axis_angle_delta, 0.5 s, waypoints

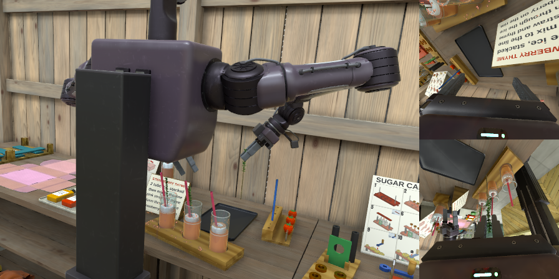R 366 -127 317, -32 57 -76, -86 -51 -2, 11. L 466 150 186, 21 -53 -82, 47 79 -39, 110. Base. Camera -614 -506 570, 87 46 -19, 48 -88 7

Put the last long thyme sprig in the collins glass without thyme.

right position: -10.6 1.9 -0.1; rotation: -0.06 0.10 0.99 16.5; gripper: 1.0
left position: 0.0 0.0 0.0
base: 0.0 0.0 0.0
